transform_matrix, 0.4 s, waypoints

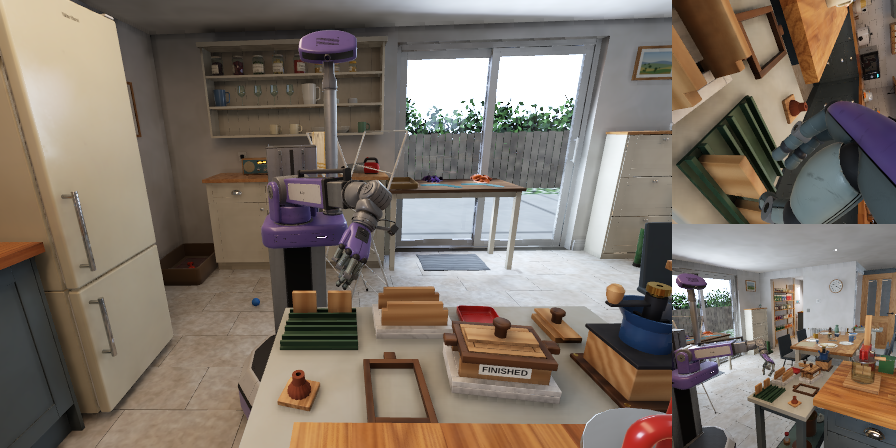R 640 143 107, -5 -52 -85, 100 -8 -1, 32, tips 15 24 122, 23 71 123, 6 71 123, -9 31 79, -18 32 70. Base. Camera 1366 69 458, -96 8 -28, 9 100 -2
matrix: 0.061 0.997 -0.054 0.640 0.852 -0.080 -0.517 0.143 -0.520 -0.014 -0.854 0.107; gripper: 0.032; thumb: 0.015 0.024 0.122; index: 0.023 0.071 0.123; middle: 0.006 0.071 0.123; ring: -0.009 0.031 0.079; little: -0.018 0.032 0.070
base: 0.000 0.000 0.000

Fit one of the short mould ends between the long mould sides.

matrix: 0.069 0.997 -0.045 0.639 0.854 -0.083 -0.514 0.130 -0.516 -0.003 -0.857 0.093; thumb: 0.015 0.023 0.122; middle: 0.007 0.071 0.123; ring: -0.009 0.031 0.078; little: -0.018 0.032 0.071
